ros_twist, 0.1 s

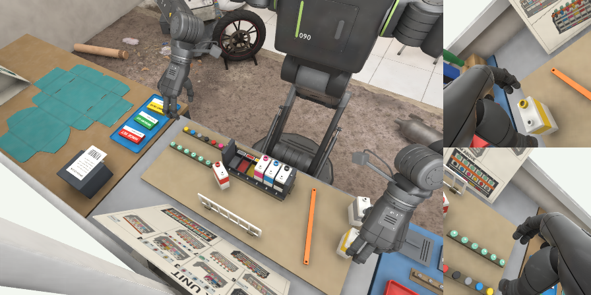R 421 -272 203, 0 0 -100, 100 0 0, 64, tips 15 7 124, 23 86 125, 6 87 126, -10 40 66, -22 39 59. L 502 304 124, 0 0 -100, -100 2 0, 78, tips 15 0 124, 24 -93 125, 7 -93 126, -10 -40 66, -22 -39 60. Base. Camera 787 156 772, -44 -35 -83, -53 84 -8

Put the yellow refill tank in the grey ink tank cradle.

right_twist: {linear: {x: 0.000, y: 0.000, z: 0.000}, angular: {x: 0.00, y: 0.00, z: 0.00}}
right_gripper: {position: 0.064}
right_thumb: {thumb_x: 0.000, thumb_y: 0.000, thumb_z: 0.000}
right_index: {index_x: 0.000, index_y: 0.000, index_z: 0.000}
right_middle: {middle_x: 0.000, middle_y: 0.000, middle_z: 0.000}
right_ring: {ring_x: 0.000, ring_y: 0.000, ring_z: 0.000}
right_little: {little_x: 0.000, little_y: 0.000, little_z: 0.000}
left_twist: {linear: {x: -0.002, y: 0.002, z: -0.034}, angular: {x: 0.00, y: 0.00, z: 0.00}}
left_gripper: {position: 0.076}
left_thumb: {thumb_x: 0.000, thumb_y: -0.024, thumb_z: 0.000}
left_index: {index_x: 0.000, index_y: 0.031, index_z: 0.000}
left_middle: {middle_x: 0.000, middle_y: 0.026, middle_z: 0.000}
left_ring: {ring_x: 0.000, ring_y: 0.000, ring_z: 0.000}
left_little: {little_x: 0.000, little_y: 0.000, little_z: 0.000}
cmd_vel: {linear: {x: 0.000, y: 0.000}, angular: {z: 0.00}}
